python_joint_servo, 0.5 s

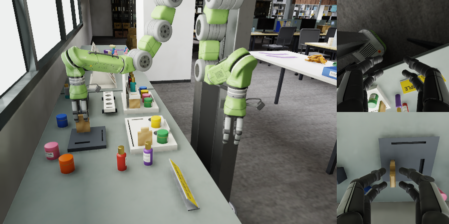R joints -11 19 10 75 48 -132 -16, 543 -108 88, -1 0 -100, 27 96 0, 28, tips 19 -22 146, 18 21 147, -18 22 147, -18 -22 147. L joints 71 -41 31 124 63 -151 -138, 144 376 130, 0 0 -100, 65 76 0, 45, tips 18 31 146, 18 -30 146, -18 -30 147, -18 31 146. Torso joints 803. Base. Camera 708 912 536, -46 -79 -39, -87 49 3
right.servo_j([-0.188, 0.327, 0.179, 1.312, 0.845, -2.300, -0.271])
right.gripper.move(0.028)
right.move_thumb(0.019, -0.022, 0.146)
right.move_index(0.018, 0.021, 0.147)
right.move_middle(-0.018, 0.022, 0.147)
right.move_ring(-0.018, -0.022, 0.147)
left.servo_j([1.232, -0.721, 0.544, 2.166, 1.093, -2.633, -2.416])
left.gripper.move(0.045)
left.move_thumb(0.018, 0.031, 0.146)
left.move_index(0.018, -0.030, 0.146)
left.move_middle(-0.018, -0.030, 0.147)
left.move_ring(-0.018, 0.031, 0.146)
torso.move(0.803)
base.move(0.000, 0.000, 0.000)

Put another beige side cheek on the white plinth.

right.servo_j([-0.189, 0.336, 0.136, 1.286, 0.774, -2.190, -0.341])
right.gripper.move(0.009)
right.move_thumb(0.019, -0.013, 0.146)
right.move_index(0.018, 0.011, 0.147)
right.move_middle(-0.018, 0.011, 0.147)
right.move_ring(-0.018, -0.013, 0.147)
left.move_index(0.018, -0.031, 0.146)
